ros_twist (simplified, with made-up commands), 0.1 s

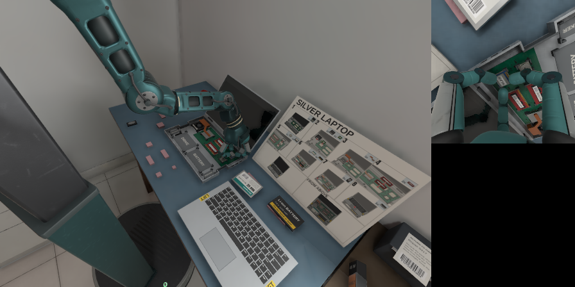R 370 -242 815, -1 0 -100, -9 100 0, 25, tips 0 -21 136, 17 10 136, -18 10 136. Base. Camera -140 -401 1419, 63 29 -72, 49 -87 8

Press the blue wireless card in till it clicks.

twist: {linear: {x: 0.001, y: 0.000, z: -0.030}, angular: {x: 0.00, y: 0.00, z: 0.00}}
gripper: {position: 0.017}
thumb: {thumb_x: 0.000, thumb_y: 0.011, thumb_z: 0.000}
index: {index_x: -0.011, index_y: -0.006, index_z: 0.000}
middle: {middle_x: 0.011, middle_y: -0.007, middle_z: 0.000}
cmd_vel: {linear: {x: 0.000, y: 0.000}, angular: {z: 0.00}}
